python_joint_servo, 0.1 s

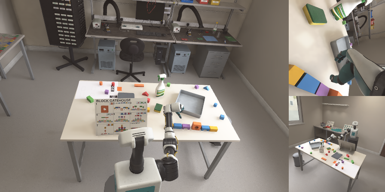R joints 59 23 59 -10 -73 -11, 646 -542 92, -12 -48 -87, 97 -23 -1, 51, tips 15 13 124, 23 80 126, 7 80 125, -10 40 66, -21 39 60. Torso joints 230. Base. Camera -413 151 1256, 74 -24 -63, -23 -97 10
arm.servo_j([1.025, 0.405, 1.032, -0.166, -1.271, -0.188])
arm.gripper.move(0.051)
arm.move_thumb(0.015, 0.013, 0.124)
arm.move_index(0.023, 0.080, 0.126)
arm.move_middle(0.007, 0.080, 0.125)
arm.move_ring(-0.010, 0.040, 0.066)
arm.move_little(-0.021, 0.039, 0.060)
torso.move(0.230)
base.move(0.000, 0.000, 0.000)

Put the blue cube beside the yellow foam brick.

arm.servo_j([1.024, 0.406, 1.034, -0.165, -1.272, -0.188])
arm.move_index(0.024, 0.080, 0.126)
arm.move_middle(0.007, 0.081, 0.125)
arm.move_little(-0.021, 0.039, 0.059)
base.move(0.034, -0.031, -0.063)
